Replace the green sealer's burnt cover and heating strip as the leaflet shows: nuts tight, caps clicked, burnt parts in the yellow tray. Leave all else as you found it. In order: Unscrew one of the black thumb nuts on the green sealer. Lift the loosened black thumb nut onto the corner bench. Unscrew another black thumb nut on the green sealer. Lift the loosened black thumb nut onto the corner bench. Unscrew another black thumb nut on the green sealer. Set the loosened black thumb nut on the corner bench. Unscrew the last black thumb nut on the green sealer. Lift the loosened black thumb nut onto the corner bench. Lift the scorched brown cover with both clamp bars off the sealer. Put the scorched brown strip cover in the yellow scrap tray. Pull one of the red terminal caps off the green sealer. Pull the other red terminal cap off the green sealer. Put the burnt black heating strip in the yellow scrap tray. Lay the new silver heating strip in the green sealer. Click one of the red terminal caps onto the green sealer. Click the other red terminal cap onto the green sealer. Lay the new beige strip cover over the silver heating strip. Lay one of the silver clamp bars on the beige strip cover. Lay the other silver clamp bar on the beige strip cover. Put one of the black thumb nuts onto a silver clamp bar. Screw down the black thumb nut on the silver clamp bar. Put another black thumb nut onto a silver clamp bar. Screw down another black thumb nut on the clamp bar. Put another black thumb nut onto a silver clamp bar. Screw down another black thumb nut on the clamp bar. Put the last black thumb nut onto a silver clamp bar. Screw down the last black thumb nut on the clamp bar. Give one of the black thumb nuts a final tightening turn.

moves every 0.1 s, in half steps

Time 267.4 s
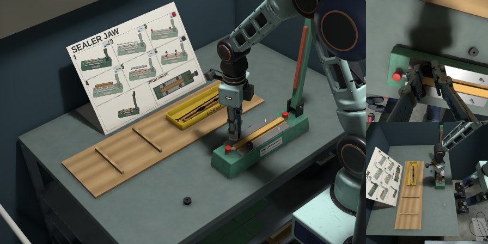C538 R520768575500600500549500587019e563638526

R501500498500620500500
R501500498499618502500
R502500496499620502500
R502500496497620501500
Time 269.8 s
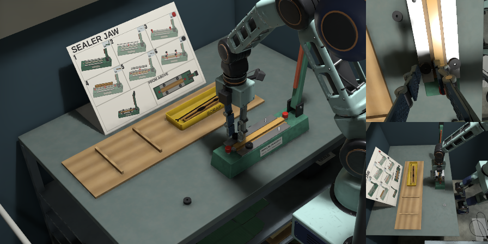C538 R520768574500600500578500438030e554639518

R500500500500380500500
R499500502500384500500
R499498502500380500500
R500500500500380500500
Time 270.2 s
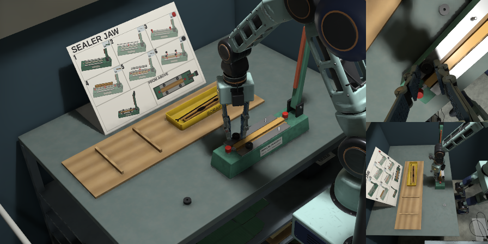C538 R520768574499600500597501522030e558638522

R500500500500380500500
R500500500501382498500
R500500500501382498500
R500500500500384500500
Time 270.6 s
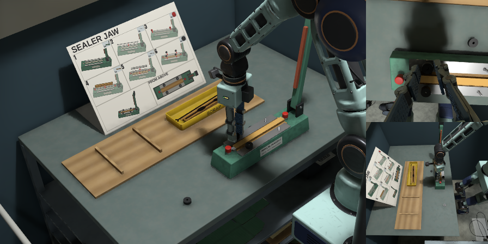C538 R520768574500600500543500590030e562638525

R500500500500380500500
R500500500500382500500
R500500500500382500500
R500500500500382500500
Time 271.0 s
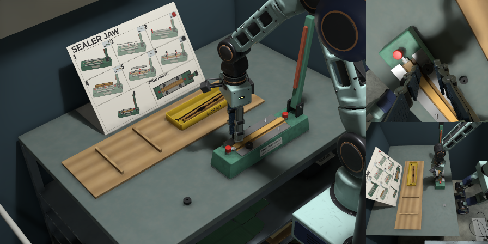C538 R520768574500600500457500590030e567638529

R500500500500380500500
R500500500500382500500e514502512
R500500500502382501500
R498500499502380501500
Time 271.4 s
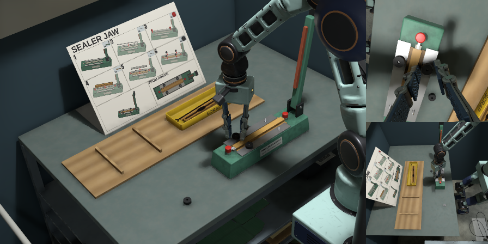C538 R520768574499600500403499523030e570639532

R500500500500398500482
R500500500500480500500
R500500500500570500500
R500500500500612500500
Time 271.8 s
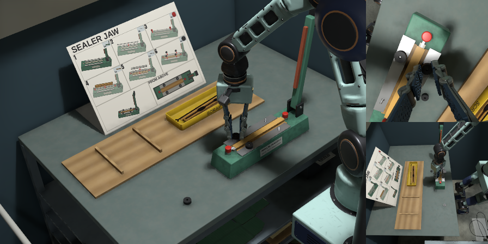C538 R520768574499600500404499528021e571639533

R500500500500620500500
R500500500500620500500
R501500498499618502500
R501500498499618502500
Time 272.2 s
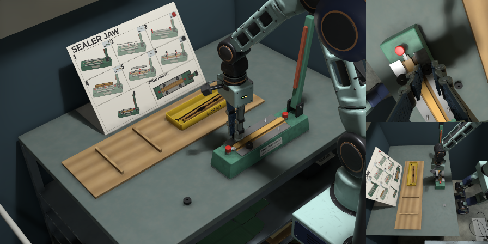C538 R520768574499600500462500593020e567638529

R501500498498612499500
R501500498498586499500
R501500498498556499500
R501500498498542499500
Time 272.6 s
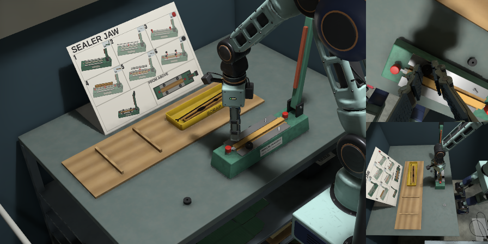C538 R520768575500600500519500598020e564638527

R501500498500538500500
R502500496497540501500
R502500496497546501500
R502500496498572499500
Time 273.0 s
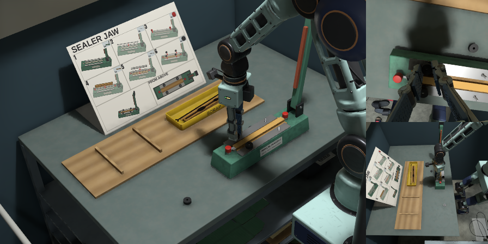C538 R520768575499600500552500585020e562638525

R502500496498600499500
R502500496497614501500
R502500496497618501500
R502500496497620501500
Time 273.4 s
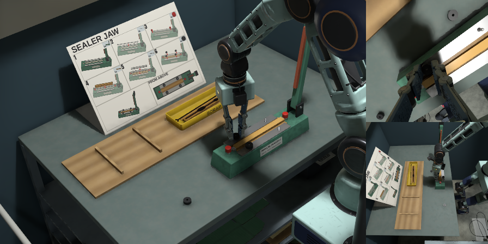C538 R520768575500600501596500528020e559638522

R500500496497620501500
R500500496497616501500
R500500496499618502500
R500500496499620502500
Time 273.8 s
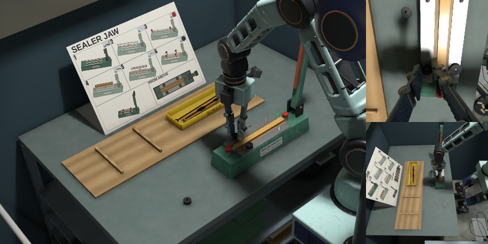C538 R520768575500600500575500434020e554639519

R500500496499618502500
R500500496499620502500
R499500497499620502500
R499500497500616500500
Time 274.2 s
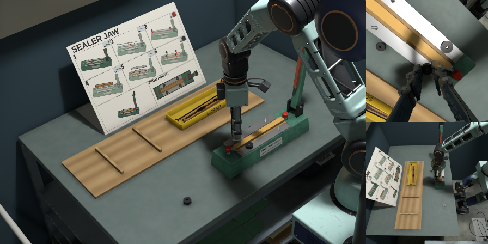C538 R520768575499600500495500400020e549640515

R499500497500612500500
R499500497500570500500
R499500497500524500500
hold
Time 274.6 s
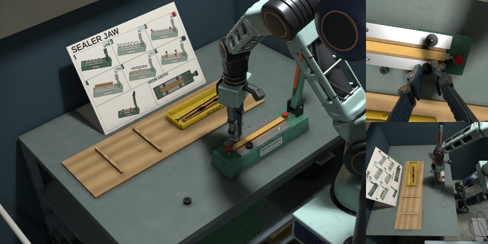C538 R520768575500600500454500411020e546641512

hold
R499500497500448500510
R499500497500398500500
R498500499500380500500
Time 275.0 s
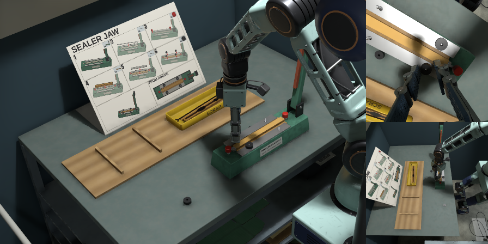C538 R520768574500600500499500400031e548641514

R499500502500380500500
R499500502500380500500
R500498500500380500500
R500500500500382500500
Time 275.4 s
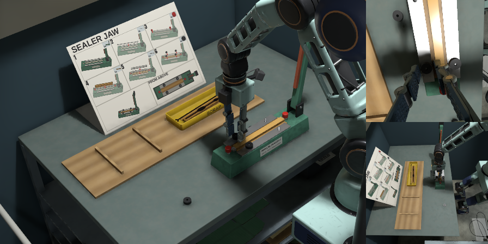C538 R520768574500600500578500438031e553639518

R500500500500382500500
R500500500500382500500
R500500500502382501500
R500500500502384501500
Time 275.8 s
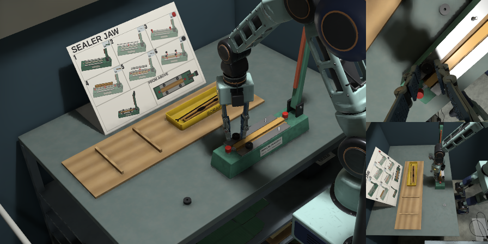C538 R520768574499600500598501521031e558638522

R500500500500380500500
R500500500501380498500
R500500500501382498500
R500500500500382500500
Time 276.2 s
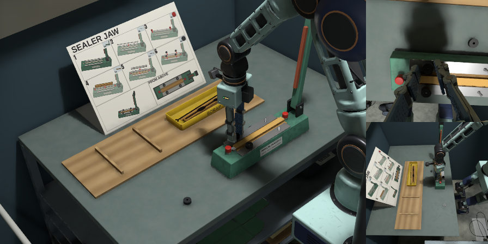C538 R520768574500600500544500590031e562638525

R502500501500380500500
R500500500500380500500
R500500500501380498500
R500500500501384498500
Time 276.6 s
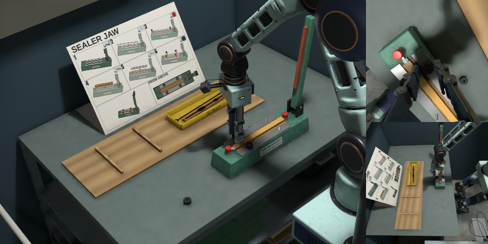C538 R520768574500600500468500595031e567639529

R500500500500382500500
R500500500500382500500e516502515
R500500500500380500500
R500502500500382500500
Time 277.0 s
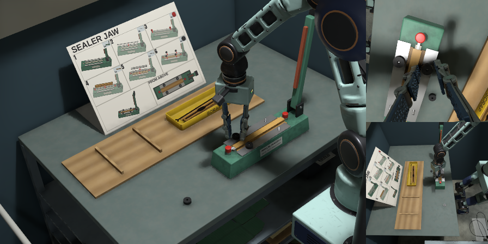C538 R520768574500600500403500523031e570639533

R500502500500396500481
R500500500500480500500
R500500500500570500500
R500500500500612500500
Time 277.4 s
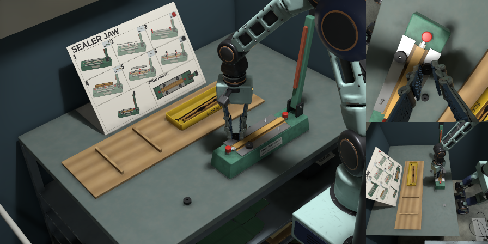C538 R520768574500600500401500517021e571640534

R500500500500620500500
R500498500500620500500
R501498498500618500500
R501498498500620500500
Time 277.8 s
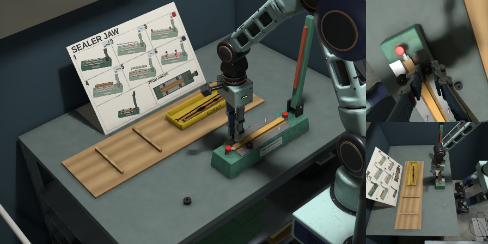C538 R520768574500600500452500588020e567639530

R501498498500620500500
R503498499500620500500
R503498499499618502500
R502498496499618502500
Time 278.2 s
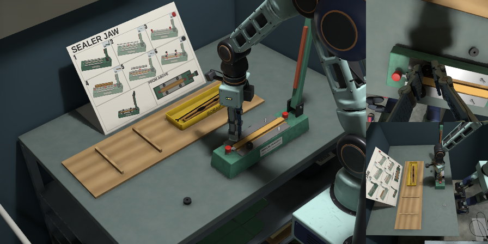C538 R520768575499600500549500587020e563638526

R502500496498620499500
R502500496498618499500
R502500496497616501500
R502500496499618502500
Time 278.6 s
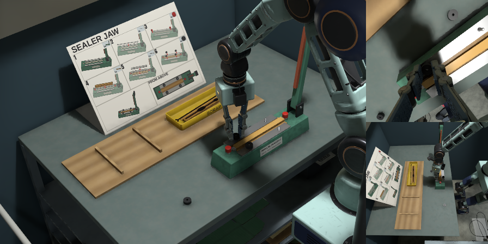C538 R520769575500600500599500516020e558639523

R502500496499618502500
R500500496497618501500
R500500496497620501500
R500500496500618500500
